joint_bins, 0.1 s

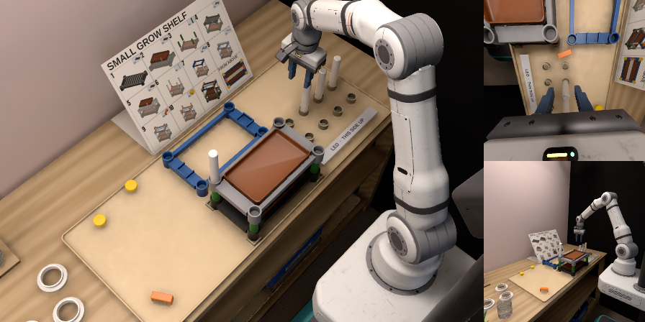R joints 21 25 100 1 55 63, 554 -188 198, 0 1 -100, 100 9 0, 40. Torso joints 481. Base. Camera -27 625 1286, 39 -40 -83, -71 -70 0

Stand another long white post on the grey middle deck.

132 133 125 128 126 124 92 128 128 128 128
